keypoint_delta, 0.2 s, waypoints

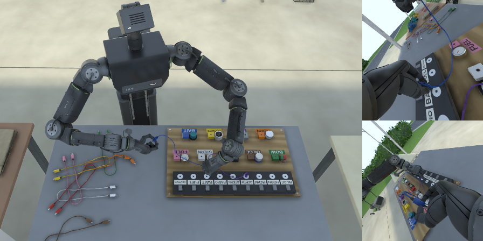R -86 1196 800, 61 25 75, 61 44 -66, 3, tips 15 27 91, 16 48 92, 6 37 55, -8 35 49, -18 34 45. L 161 1337 719, -2 100 0, 95 2 30, 1, tips 12 -30 104, 14 -50 106, 6 -38 52, -9 -35 47, -18 -35 43. Base. Camera 1436, 2 79 61, 100 -3 0

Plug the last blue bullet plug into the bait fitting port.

R500500499502503498497498504t500504498i501497499m500500500r500500500l500500500 L507518508484500487492498489t501488496i502514495m500500500r501501501l500500500 B500500500
